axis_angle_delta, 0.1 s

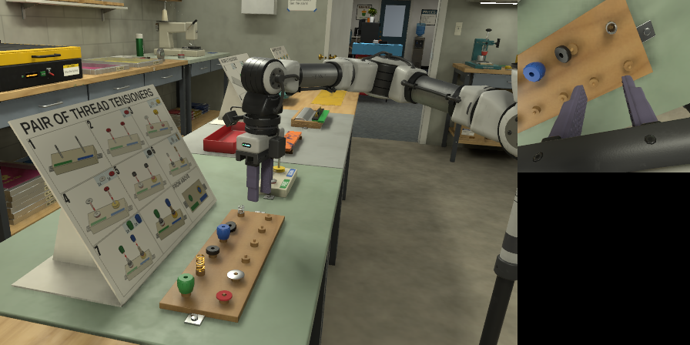R 716 -102 86, 0 0 -100, -54 -84 0, 42. Camera 781 711 399, -7 -94 -32, -100 7 3

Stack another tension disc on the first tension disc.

position: 1.2 5.1 -0.5; rotation: 0.85 -0.52 0.10 0.2
